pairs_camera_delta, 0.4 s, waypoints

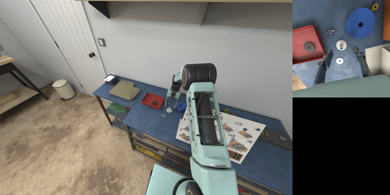R 221 68 886, 0 70 72, 91 29 -28, 69. Base. Camera 1543, 0 -70 -71

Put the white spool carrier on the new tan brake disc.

position x=+2 y=+13 z=+13 rotation rx=+0.4 ry=-0.2 rz=-0.5 grip=-35 | base forward=+0 left=+1 turn_left=+0.0
